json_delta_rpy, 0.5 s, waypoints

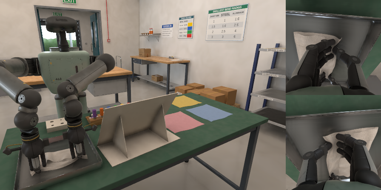R 630 -153 21, -8 0 -100, -99 -15 8, 11, tips 0 -13 142, 23 15 146, 0 16 146, -23 16 146. L 625 12 33, 0 0 -100, 99 13 0, 0, tips 0 6 143, 23 -4 145, 0 -11 147, -23 -4 145. Base. Camera 1372 21 537, -88 36 -30, 38 92 0

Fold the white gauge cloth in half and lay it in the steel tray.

{"right": {"position": {"x": 0.0, "y": 0.0, "z": -0.5}, "grip": 0.15, "thumb": {"thumb_x": 0.0, "thumb_y": -5.4, "thumb_z": 2.4}, "index": {"index_x": 0.0, "index_y": 3.1, "index_z": 0.9}, "middle": {"middle_x": 0.0, "middle_y": 1.2, "middle_z": 0.2}, "ring": {"ring_x": 0.0, "ring_y": 1.1, "ring_z": 0.2}}, "left": {"position": {"x": 0.1, "y": 0.0, "z": -0.2}, "thumb": {"thumb_x": 0.0, "thumb_y": -5.6, "thumb_z": -2.4}, "index": {"index_x": 0.0, "index_y": -0.7, "index_z": 0.0}, "middle": {"middle_x": 0.0, "middle_y": 6.9, "middle_z": -3.0}, "ring": {"ring_x": 0.0, "ring_y": 0.6, "ring_z": -0.3}}}
